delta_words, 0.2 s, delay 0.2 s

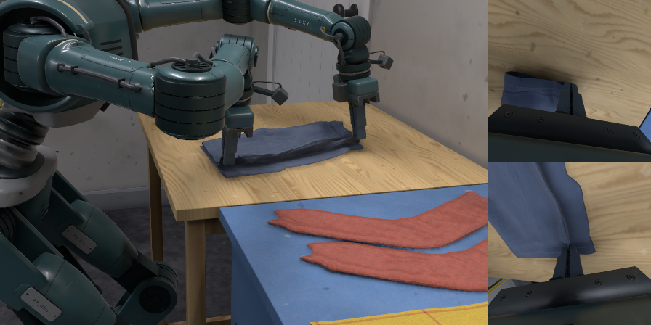R -23 383 1096, -7 97 24, 30 25 -92, 3. L 249 376 1243, 16 99 0, 30 -5 -95, 2. Base. Camera 1212, 1 34 94, 100 -2 0

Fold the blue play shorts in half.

R left 1 down 2 near 4 tipnear 1 close 1 L left 1 down 1 near 1 tipaway 0 close 2 B500500500
